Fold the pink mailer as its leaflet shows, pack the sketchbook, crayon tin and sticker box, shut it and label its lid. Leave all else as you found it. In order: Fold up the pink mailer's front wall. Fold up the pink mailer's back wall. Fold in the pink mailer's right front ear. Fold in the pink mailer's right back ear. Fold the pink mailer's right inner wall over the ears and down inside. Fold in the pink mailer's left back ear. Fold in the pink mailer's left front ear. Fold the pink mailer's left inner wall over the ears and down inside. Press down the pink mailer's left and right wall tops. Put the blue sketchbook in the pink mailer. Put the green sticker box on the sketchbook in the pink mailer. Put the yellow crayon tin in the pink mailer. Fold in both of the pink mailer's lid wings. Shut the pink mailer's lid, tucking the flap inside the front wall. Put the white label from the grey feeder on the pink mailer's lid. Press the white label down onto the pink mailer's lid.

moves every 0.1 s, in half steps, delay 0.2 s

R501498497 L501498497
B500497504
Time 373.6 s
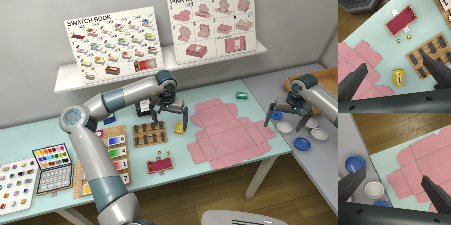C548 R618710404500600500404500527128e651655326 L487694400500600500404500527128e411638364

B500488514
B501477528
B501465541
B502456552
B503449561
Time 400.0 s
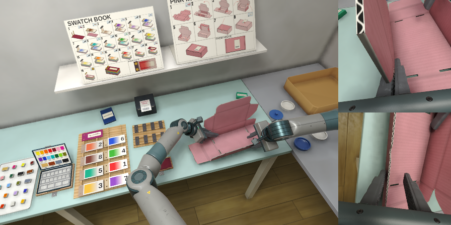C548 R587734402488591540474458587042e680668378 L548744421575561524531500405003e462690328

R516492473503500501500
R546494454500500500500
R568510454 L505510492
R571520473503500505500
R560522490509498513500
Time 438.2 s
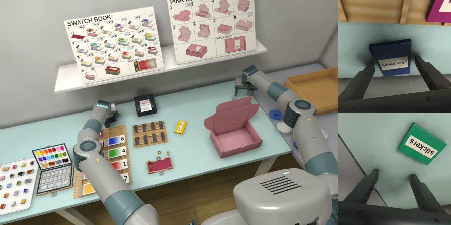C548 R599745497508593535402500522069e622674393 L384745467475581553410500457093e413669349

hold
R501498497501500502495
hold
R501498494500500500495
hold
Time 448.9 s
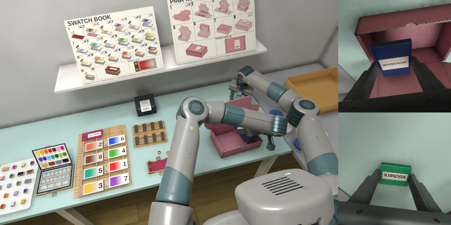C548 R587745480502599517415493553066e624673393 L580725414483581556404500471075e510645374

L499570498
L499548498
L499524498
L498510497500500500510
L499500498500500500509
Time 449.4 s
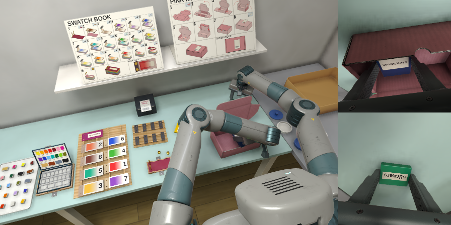C548 R587745480502599517415493553066e625673393 L580742415483581556404501471075e512656375

hold
hold
L499496498
L498486497
R500490496 L498468497
R502452492 L500434496
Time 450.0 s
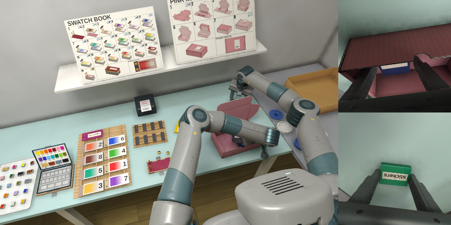C548 R587745480502599517415493553066e624673393 L580743415483581556404500471084e512657375

R511412488 L497400492
R546406494500498500500 L490380488500502500500
R585426503500494500500 L478376484497504502500
R617454508499486498500 L448396479491508504500
R629468505499478498500 L419422474483512504500
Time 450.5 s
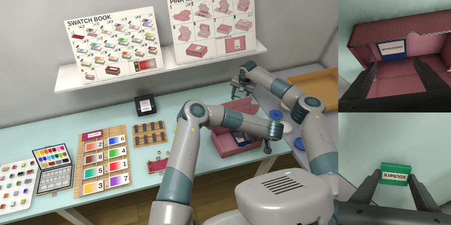C548 R590734480502598517415493553066e628667392 L579729414484581556404501471084e510647374

R622474476499472498500 L393452467479514504500
R608472442500470496500 L378476462478516502500
R585466407500468496500 L373494461478516502500
R567464386498468497500 L373502461478516502495
R551466372498468497500 L371504462476518503500
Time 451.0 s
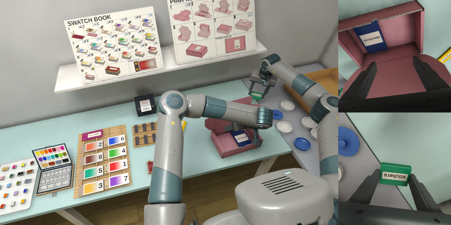C548 R615727477501599517408494539066e647663386 L563713409486586548402496480084e489635374

R541468367496468498500 L371504462476518503495
R534468364496468498500e603490420 L371506462476518503500
R525468365496468498500e591488420 L371506462477518501496
R501472364496468498500e571486433 L370506472478518500500
R469478370496468498500e548496453 L371504488478518500500
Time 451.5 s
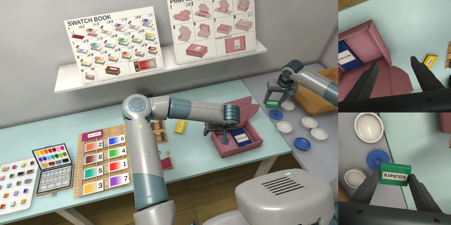C548 R627720452500598517401497516066e674661369 L536714401490593535400492494074e459635370

R430484388498468497500e519496481 L380504520478518500500
R403492408498470497500e493494507 L394506554478518500500
R385498424499470498500 L419508588478518500500
R373502436497468499500 L440504610480520499500
R368502440497470499500 L459500621480520499500
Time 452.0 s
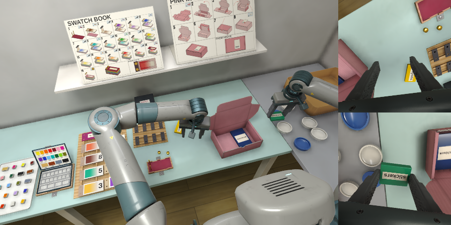C548 R619716426498599517400499493066e684659360 L510715402495598521401493510070e433640361

R368502440499474498500 L468500625482520497500
R372502442500482500500 L477498624483520496500
R379502445 L486496618485518495500e588522548
R411500457 L493496585489514498500
R450500475 L499496546
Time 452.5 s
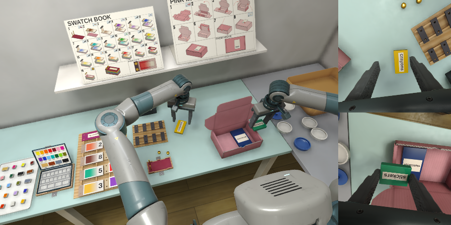C548 R593717414496599516404501473066e673658370 L500716427499600505403498525070e439647365

hold
hold
hold
L499498498502500499500
hold
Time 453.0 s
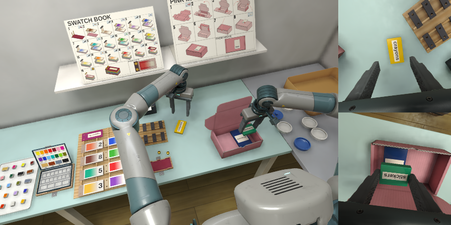C548 R581717409495599515404500472066e666657376 L500716438500600500405500531070e448648370

hold
R497498499
hold
hold
R497498499
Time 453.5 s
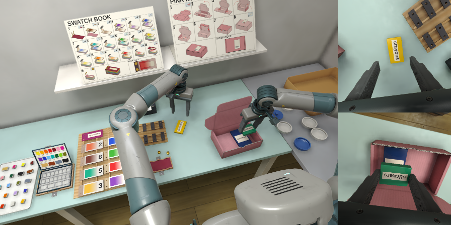C548 R581717409495599515404500472066e666657376 L500716439501600500405500531070e448648370

hold
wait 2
R495522515 L498534497
R492546529 L496568498
R492572529 L493598497
R494582520 L494602499
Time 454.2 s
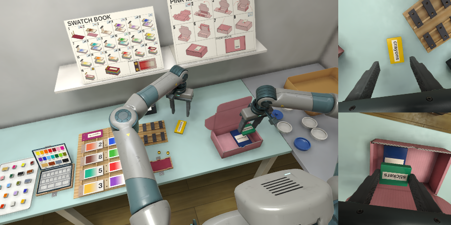C548 R581719411495599515404500472066e665658376 L500718438501600500405500531070e448649370

R495586508 L498602497
R498584501 L500596496
R499568498 L500580496
R499546498 L499556498500502500500
R499524498 L499530498
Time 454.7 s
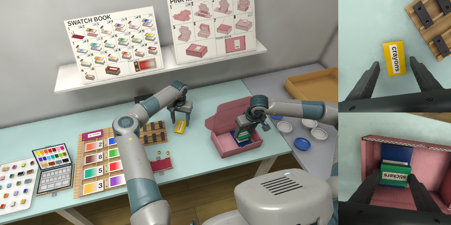C548 R580735414496599515404500472066e663667378 L499738439500600500405500531070e447661371

hold
hold
R500500496
R500500496499500498510 L499498498500500500495
hold
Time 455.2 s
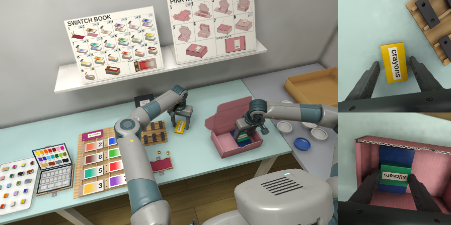C548 R580741415495599515404500472066e664671377 L499746438500600500405500532070e448665371

L501498497500500500495
hold
L501498497500500500495
L499498498
L499498498500500500495
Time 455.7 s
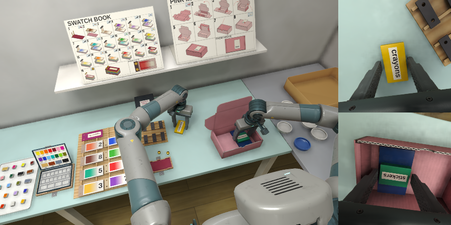C548 R580742414496599515404500472076e663671378 L499746438500600500405500532060e448665371

hold
L498498497502500499495
hold
R499496498
R499486498 L499498498
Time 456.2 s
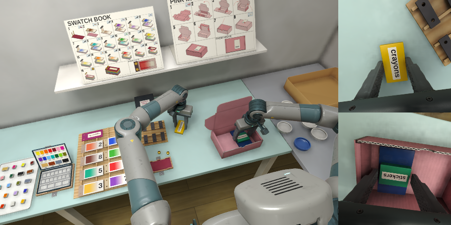C548 R580742414496599515404500472076e663671378 L499746438500600500405500532050e448665371

R499470498
R500438496e501464502
R501410494
R508388495500498500500
R517384496499494498500
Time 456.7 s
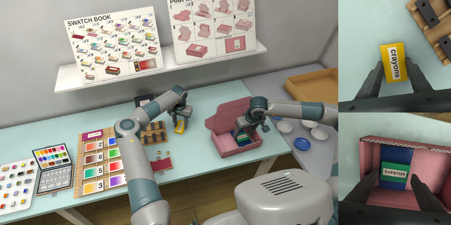C548 R580735414496599515404500472076e663669378 L499746439500600500405500532049e447665371

R538392504496490498500
R562406512495490496508
R585426521495488496500
R597442526495488496500
R605454530493488497500e546486464
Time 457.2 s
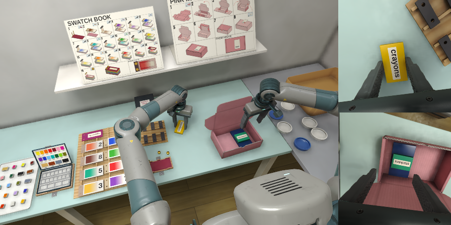C548 R587713415496599513406501467084e667657375 L499746438501600500405501532049e447666371

R608462531493488497500e543486463
R609464530495488496500
R609466530495488496500
R610464531495488496500
R604466528495488496500
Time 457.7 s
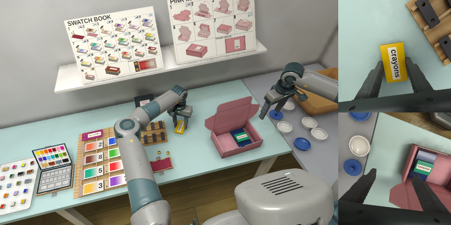C548 R610704422497600508409501458084e677653366 L499746439501600500405501532049e447665371

R572476520
R537486510
hold
R500496500501500497500
hold
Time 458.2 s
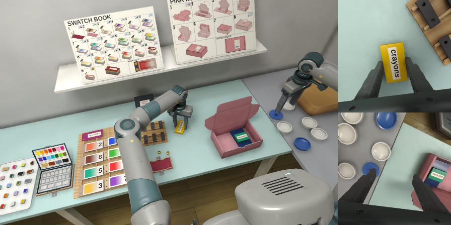C548 R627700427498600505412500452084e682653361 L499746439501600500405500532049e447666371

hold
R498498497 L499454498
L499412498
L498376497500496500500e503430498
L499370491500492500500
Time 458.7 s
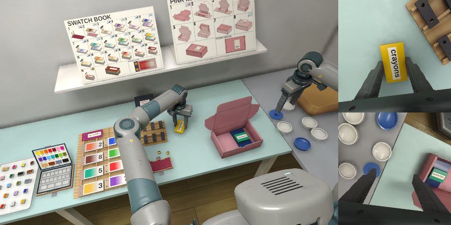C548 R627699427499600505412501452084e682653361 L499743439501600500405501532049e447665371

L502376473500486500500
L504394450498482501500
L509432418498478501500
L515468393499476498500
L521492377499476498500
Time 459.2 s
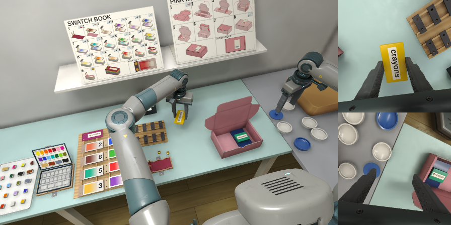C548 R627699427499600505412501452084e682653361 L499718434500600501403500523049e445650368

L527500371499476498500e453484471
L535500373497474499500
L543498375497474499500
L561496387497474499500
L580498406497476499500
